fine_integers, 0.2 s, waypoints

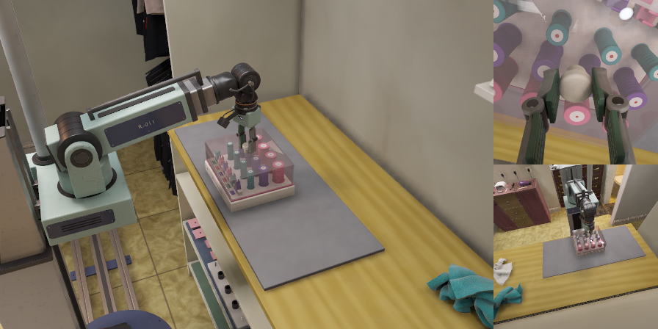R 534 7 1012, -1 0 -100, -41 91 0, 30. Base. Camera 67 -1230 1854, 29 77 -57, 93 -37 -3
53363,674,101183,6503,-30669,-22,2977,0,0,0

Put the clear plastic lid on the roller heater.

53365,672,100997,6472,-30657,-30,4286,2,23,0
